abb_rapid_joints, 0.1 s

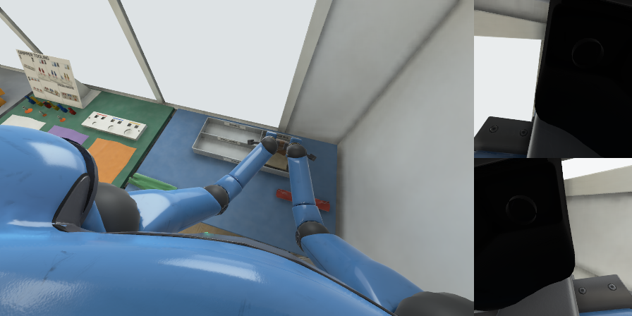R joints -15 18 72 -14 -47 -69, 692 -97 130, 72 0 -70, 70 0 72, 6. L joints -24 23 65 -23 -47 -57, 693 18 130, 72 0 -70, -70 0 -72, 7. Torso joints 808. Base. Camera 95 20 898, 49 15 -86, 29 -96 0
T_ROB_R: MoveAbsJ [-14.7,18.4,72.3,-14.4,-46.8,-69.5], vmax, fine, tool0;
T_ROB_R: g_MoveTo 6.4;
T_ROB_L: MoveAbsJ [-23.6,23.4,64.6,-23.2,-47.1,-56.9], vmax, fine, tool0;
T_ROB_L: g_MoveTo 6.9;
Set_torso [807.5];
Set_base [0.0,0.0,0.0];

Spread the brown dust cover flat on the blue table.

T_ROB_R: MoveAbsJ [-14.9,17.2,72.9,-14.0,-47.7,-69.4], vmax, fine, tool0;
T_ROB_R: g_MoveTo 2.3;
T_ROB_L: MoveAbsJ [-23.9,21.9,65.7,-22.2,-47.8,-56.9], vmax, fine, tool0;
T_ROB_L: g_MoveTo 5.8;
Set_base [-0.1,0.0,0.0];
